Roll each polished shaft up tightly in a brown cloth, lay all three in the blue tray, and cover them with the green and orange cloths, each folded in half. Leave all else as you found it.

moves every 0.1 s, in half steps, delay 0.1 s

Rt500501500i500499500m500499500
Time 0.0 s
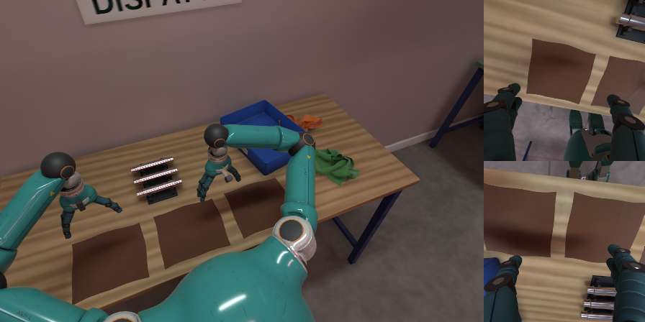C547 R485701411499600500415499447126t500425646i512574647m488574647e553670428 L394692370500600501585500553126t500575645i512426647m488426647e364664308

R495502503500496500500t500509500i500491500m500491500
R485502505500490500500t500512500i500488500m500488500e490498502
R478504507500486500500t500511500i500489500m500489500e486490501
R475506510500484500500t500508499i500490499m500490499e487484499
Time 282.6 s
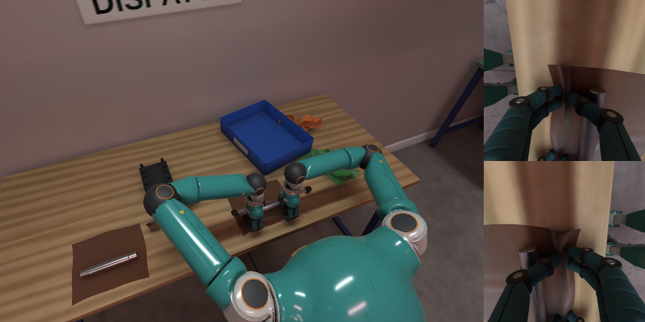C547 R547740411499600501539501408008t500487646i512513646m488511646e617689435 L515741398500600500462500592007t500513645i512490646m488488646e451660364

Ri500496500m500496500 L498506499t500495500i500505500m500504500
R502506501t500506499i500496500m500496500 L498506499t500501500i500505500m500504500
R502506501t500501499i500496500m500495500 L498506499t500501500i500505500m500504500
R502506501i500495500m500495500 L498506499i500505500m500504500
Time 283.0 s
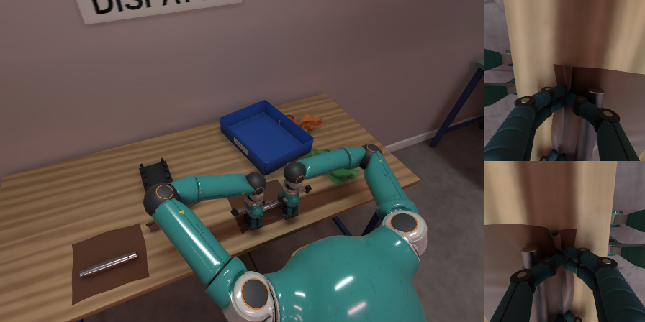C547 R547740411499600501539501408000t500491646i512508646m488506647e617689435 L515741398500600500462500592000t500511645i512496647m488493646e451660364

Rm500495500 L499506502i500504500m500504500
R500504503i500495500m500495500 L497506503m500504500
R499504504i500495500 Lm500504500
R499506504t500502499i500499499m500499499 L496506502t500497499i500503499m500501499
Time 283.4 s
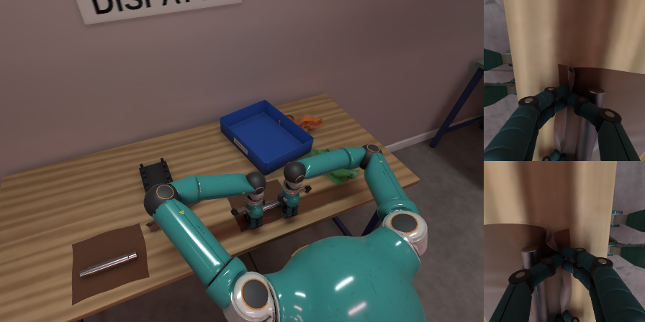C547 R546740412500600500539501408000t500490646i512503647m488502647e617689435 L515741399500600500462500593000t500511645i512498647m488497647e451661365

R499506504t500506498i500498498m500496498 L497506503500498500500t500493498i500505498m500503498
Rt500509496i500496497m500494497 L497506503t500492497i500507497m500504498
Rt500508497
hold
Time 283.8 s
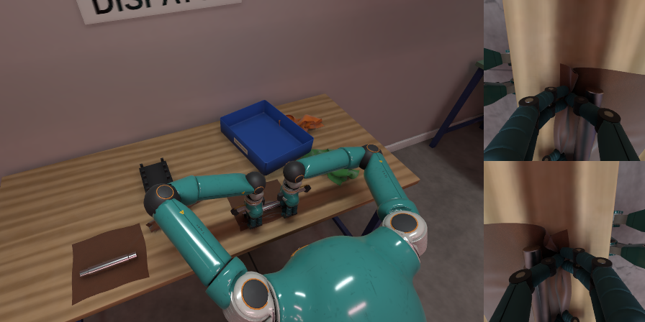C547 R546740412499600500539501408000t500491645i512502645m488502646e617689435 L514741399500600500461500592000t500510645i512498647m488498646e451661365

Lm500504498
R502504501
R500502503 L497502500
R500498503 L497500500
R500494503 L499494502t500493497
R500488503 L499488502
R500486503 L497484503
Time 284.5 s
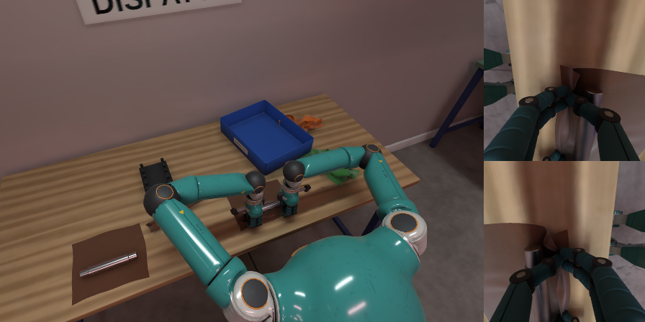C547 R546739412500600500539500408000t500491645i512502645m488503647e617688435 L514740399500600500461500592000t500510645i512499647m488498646e451660364

R500486503 L497484503
R500490503 L499488502
R500494503 L500492500
L500496500
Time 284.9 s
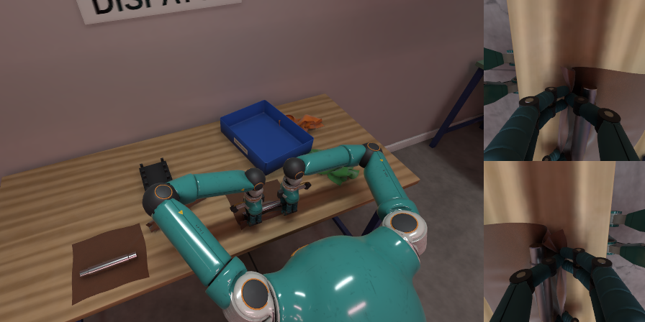C547 R546737413500600500539500408000t500491645i512502645m488503647e617687435 L514737400500600500461500592000t500510645i512499647m488498646e451659364

hold
hold
hold
R500498503 L499498502502500501500
R499496504504500501500 L497496503504500501500
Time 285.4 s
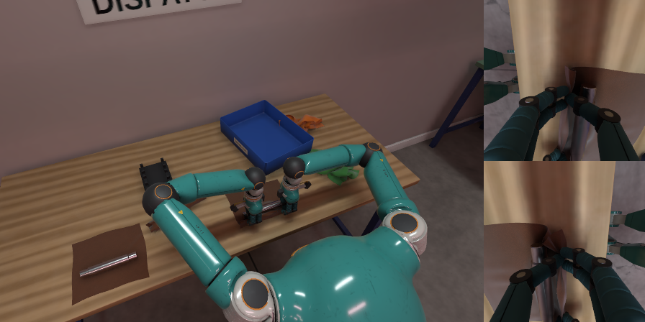C547 R546736413500600500539500408000t500491645i512502645m488503647e617687435 L514737400499600501461499592000t500510645i512499647m488498646e451658364

R498494506506500502500 L496496505504500501500
R496494507506500502500 L498494506506500502500
R498494509507500504500 L496494507507500504500
R496494510507500504500 L495494509509500505500
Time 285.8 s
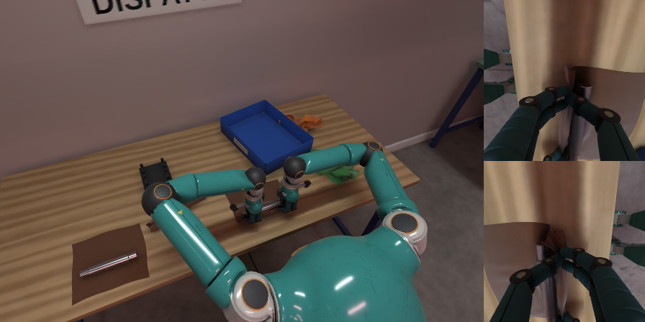C547 R545735415498600505539506408000t500491645i512502645m488503647e617686435 L513736401498600505461494592000t500510645i512499647m488498646e451657363

R496494510510500504500 L495494509510500504500
R496496510510500504500 L496494510510500504500
R496496510510500504500 L496496510507500504500
R496498510507500504500 L495498509507500504500
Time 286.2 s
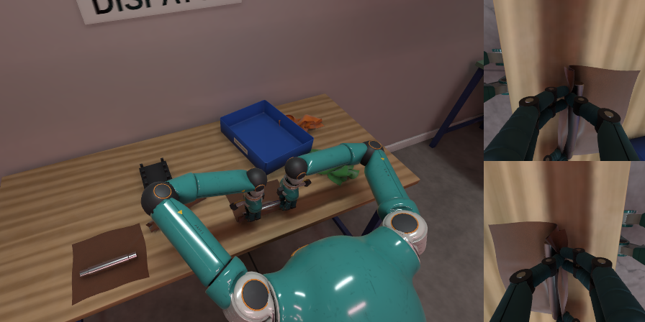C547 R544734417495599512538513409000t500491645i512502645m488503647e617685435 L512735404495599512462487592000t500510645i512499647m488498646e451656363

R498498509507500504500 L495500509509500502500
R498500506507500504500 L496500507509500502500
R498500506506500502500 L498500506506500502500
R499500504504500501500 L499500504503500503500
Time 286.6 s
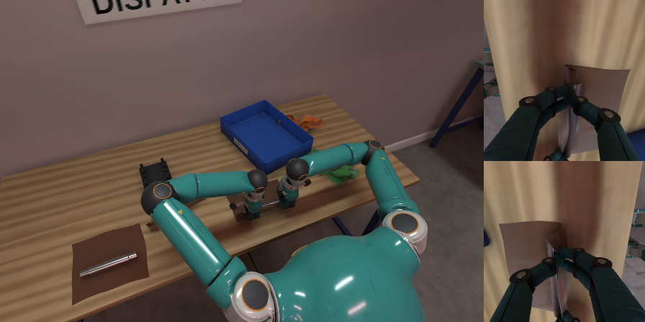C547 R544734419492598517538519409000t500491645i512502645m488503647e617685435 L512734405493598517462481591000t500510645i512499647m488498646e451656362

R499500504 L499500502
L499500502502500501500
hold
hold
